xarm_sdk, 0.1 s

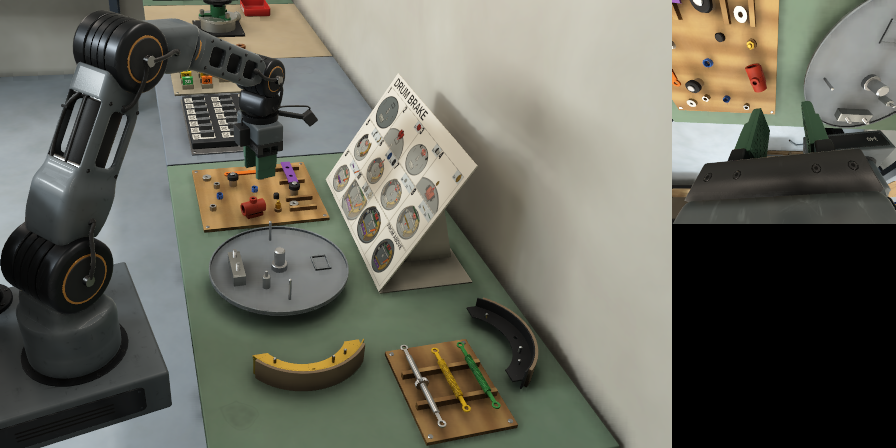R 463 243 148, -1 -2 -100, 7 -100 2, 42. Base. Camera 35 -845 807, 40 72 -56, 89 -45 7
arm.set_servo_cartesian([462.8, 243.4, 148.2, 178.9, 0.4, 3.9])
arm.set_gripper_position(381)
base.move(0.0, 0.0, 0.0)

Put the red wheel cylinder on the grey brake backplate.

arm.set_servo_cartesian([468.3, 280.1, 106.1, 179.1, 0.3, 4.6])
